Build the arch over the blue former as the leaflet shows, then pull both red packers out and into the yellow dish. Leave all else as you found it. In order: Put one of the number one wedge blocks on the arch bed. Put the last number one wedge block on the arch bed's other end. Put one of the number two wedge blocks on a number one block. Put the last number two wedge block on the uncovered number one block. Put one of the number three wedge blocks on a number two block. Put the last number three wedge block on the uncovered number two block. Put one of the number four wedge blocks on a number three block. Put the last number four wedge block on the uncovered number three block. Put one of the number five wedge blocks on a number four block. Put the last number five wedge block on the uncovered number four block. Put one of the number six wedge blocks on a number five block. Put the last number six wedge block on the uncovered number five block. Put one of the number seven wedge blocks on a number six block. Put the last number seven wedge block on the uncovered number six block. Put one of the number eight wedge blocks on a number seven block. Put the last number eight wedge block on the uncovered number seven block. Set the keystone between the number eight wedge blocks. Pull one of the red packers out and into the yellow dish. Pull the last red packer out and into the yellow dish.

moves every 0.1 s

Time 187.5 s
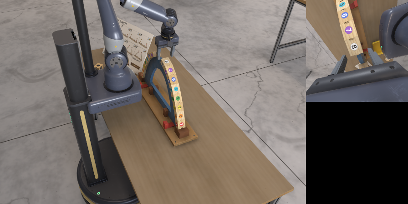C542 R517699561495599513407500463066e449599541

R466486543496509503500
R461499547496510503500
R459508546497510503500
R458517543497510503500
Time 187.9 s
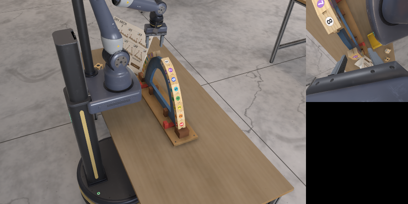C542 R501697580493599508403495477066e444600534

R457523540497510503500
R457529536497510503500
R457533533497510503500
R457537531497509502500
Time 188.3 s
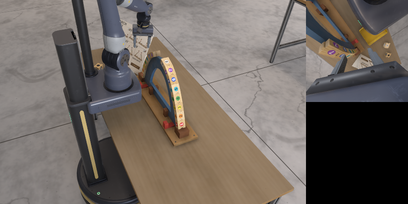C542 R486707595491600503401491491066e454599539

R458539528497509502500
R458540526497509501500
R459541525496509501500
R459541524496508500500
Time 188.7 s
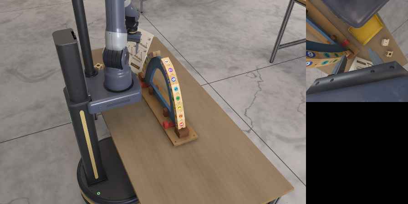C542 R466726608490599498401490506066e461601560

R459542523497508500500
R458542522497508500500
R458542522497508499500
R458542521497508499500
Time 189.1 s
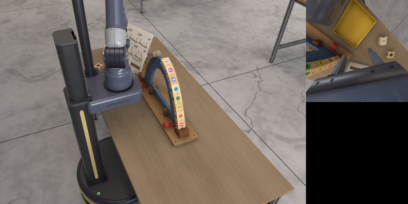C542 R450741618491599493402492517066e455610586

R458542521497507499500
R458541521497507499500
R458541521497507499500
R459541520498507499500
